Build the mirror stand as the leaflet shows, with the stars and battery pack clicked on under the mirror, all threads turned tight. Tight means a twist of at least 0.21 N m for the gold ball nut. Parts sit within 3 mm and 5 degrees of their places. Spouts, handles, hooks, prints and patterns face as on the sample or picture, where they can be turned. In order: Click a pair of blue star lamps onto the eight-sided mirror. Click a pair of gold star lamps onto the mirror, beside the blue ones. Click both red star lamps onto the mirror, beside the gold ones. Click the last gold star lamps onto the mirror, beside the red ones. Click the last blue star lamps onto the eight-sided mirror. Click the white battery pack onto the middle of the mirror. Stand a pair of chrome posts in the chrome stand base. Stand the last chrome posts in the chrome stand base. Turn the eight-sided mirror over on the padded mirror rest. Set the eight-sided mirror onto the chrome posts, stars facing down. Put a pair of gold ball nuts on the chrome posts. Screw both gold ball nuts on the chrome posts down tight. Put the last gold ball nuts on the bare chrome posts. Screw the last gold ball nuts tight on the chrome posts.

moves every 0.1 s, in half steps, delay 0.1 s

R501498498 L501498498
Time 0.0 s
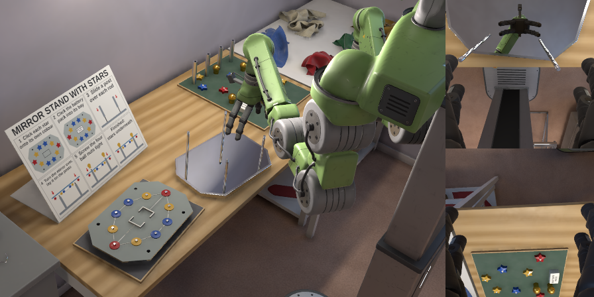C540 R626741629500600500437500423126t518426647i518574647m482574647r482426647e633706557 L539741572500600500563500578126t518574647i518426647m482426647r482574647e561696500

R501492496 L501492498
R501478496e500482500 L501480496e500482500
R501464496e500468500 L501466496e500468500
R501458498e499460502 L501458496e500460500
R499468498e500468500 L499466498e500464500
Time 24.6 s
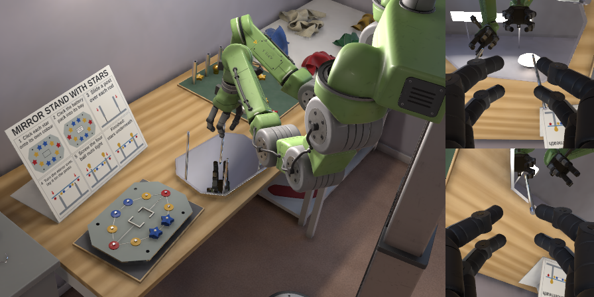C540 R524750616490599500498500400033t518475647i518524647m482525647r482475647e586707566 L520750576492600505440499420034t518525647i518475647m482475646r482525647e552705502

R501498496
hold
L500498500500498500500
L501498498 B502498498
B507491491
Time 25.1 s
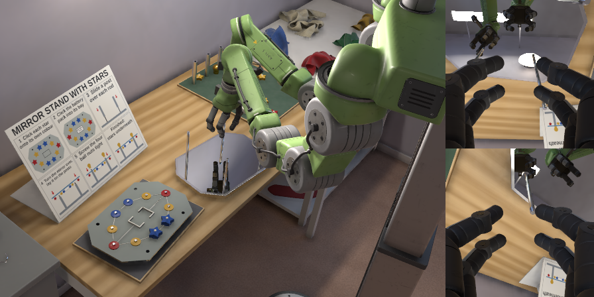C540 R524749616490599501498500400033t518475647i518524647m482525647r482475647e586707566 L520750576492600506440500420034t518525647i518475647m482475646r482525647e552705502

B514482482
B521472472
B527463464
B532456457
B536451452
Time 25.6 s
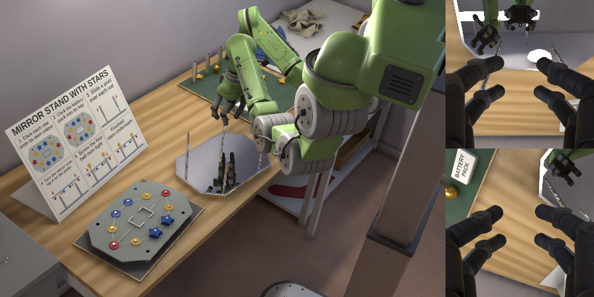C540 R532749635490600502490501400033t518475647i518524647m482525647r482475647e590707581 L525749595493600507434500425034t518525647i518475647m482475646r482525647e551705521

B538448448
B538447448
B537448448
B535450451
B532455455
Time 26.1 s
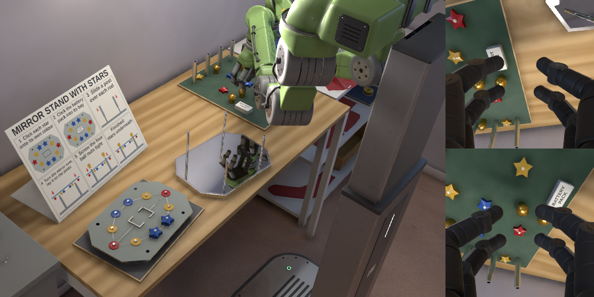C540 R560750686491600503470500405033t518475647i518524647m482525647r482475647e607707623 L545750649494600507420500440034t518525647i518475647m482475646r482525647e555705573

B528462461
B523469469
B517478478
B510488488
hold
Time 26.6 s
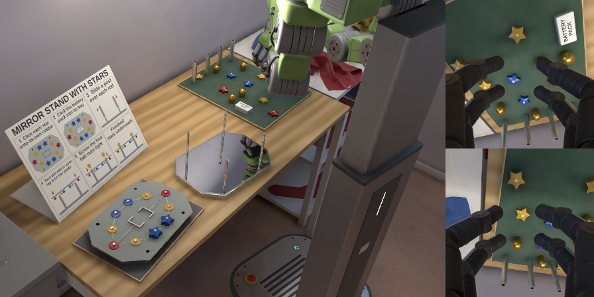C540 R580750711491599504459500409033t518475647i518524647m482525647r482475647e618707640 L561750676495600508414499449034t518525647i518475647m482475646r482525647e561705594

hold
hold
hold
hold
L503502505
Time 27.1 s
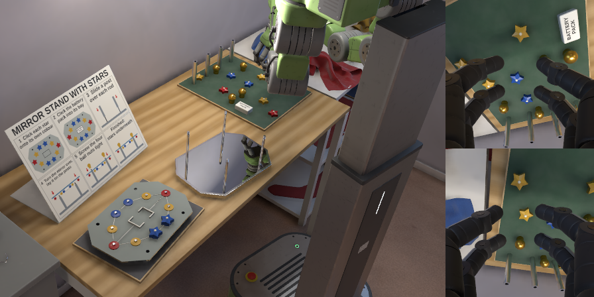C540 R580749711491599505459501409033t518475647i518524647m482525647r482475647e618707641 L561749676495600509413500450034t518525647i518475647m482475646r482525647e561705596

hold
hold
hold
hold
R499510498 L499510496
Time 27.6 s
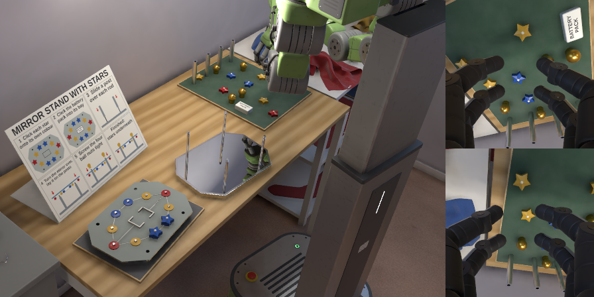C540 R581749712491599505459500409033t518475647i518524647m482525647r482475647e618707641 L562750677495600508413500450034t518525647i518475647m482475646r482525647e561705596

R500526500 L501526498
R499548498 L499548498
R497566497 L497566497
R497578495 L495576495
R497576495 L496574493
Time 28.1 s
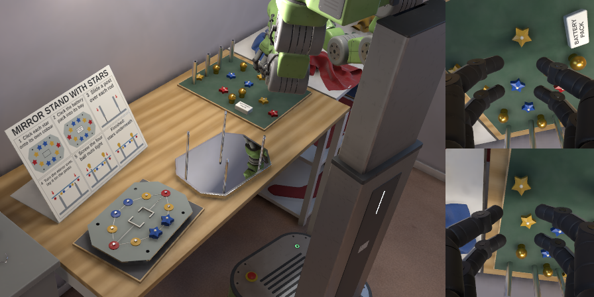C540 R580759712491600504459500409033t518475647i518524647m482525647r482475647e618711640 L561759677495600508413500450034t518525647i518475647m482475646r482525647e561709595

R497556495 L496556493
R499532496 L497536495
R501514496
L501502498
hold
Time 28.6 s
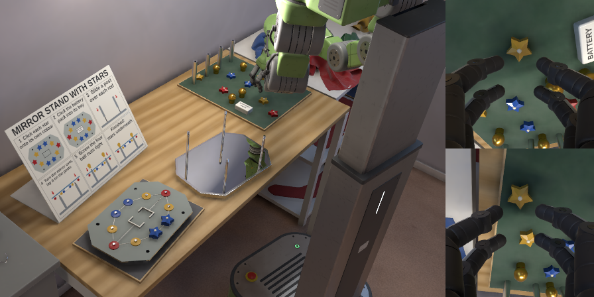C540 R580773712491600504459500409033t518475647i518524647m482525647r482475647e619715639 L560773676495600508413500450034t518525647i518475647m482475646r482525647e561712594

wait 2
R499498498
L499498496
R497498497
L499498498
hold
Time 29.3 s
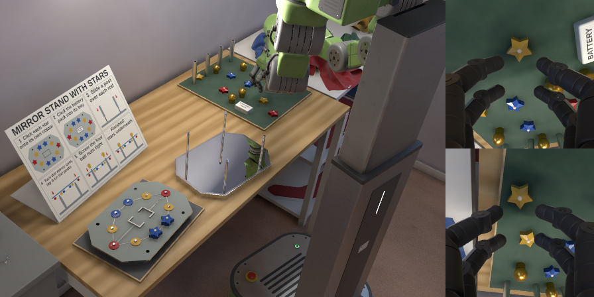C540 R580773711491599504459500409033t518475647i518524647m482525647r482475647e619715639 L560773676495600508413500450034t518525647i518475647m482475646r482525647e561712593

hold
hold
R501512496 L501514496502500501500
R503530497500498500500 L502532494
R503544497 L500546494
R501548498 L499550496502502501500
